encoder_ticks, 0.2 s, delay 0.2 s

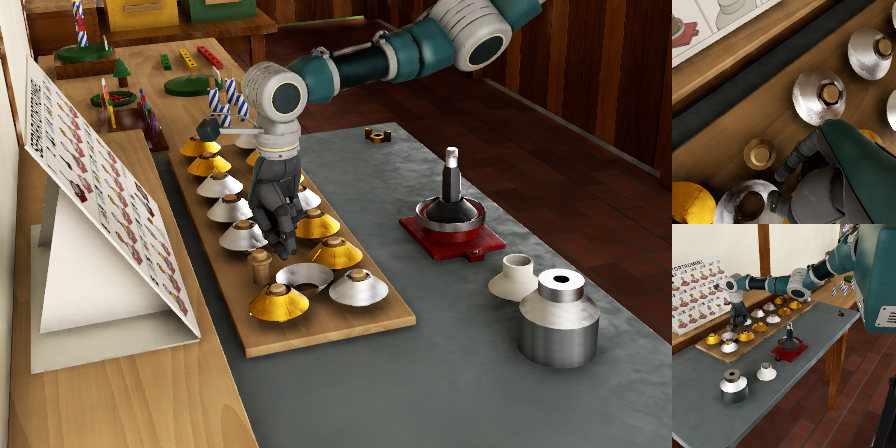R joints 40 35 -13 45 34 -86 88, 581 -441 62, 14 56 -81, -21 -79 -58, 3, tips 15 34 124, 16 60 126, 6 44 74, -10 40 66, -21 39 60. Torso joints 824. Base. Camera 1335 397 615, -65 -63 -42, -68 73 -4
2505,2451,1902,2554,2430,1072,3050,3,15,34,124,16,60,126,6,44,74,-10,40,66,-21,39,60,824,0,0,2048

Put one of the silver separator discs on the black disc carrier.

2506,2431,1896,2530,2420,1098,3054,3,15,33,124,16,60,126,6,44,74,-11,40,66,-21,39,60,824,0,0,2048
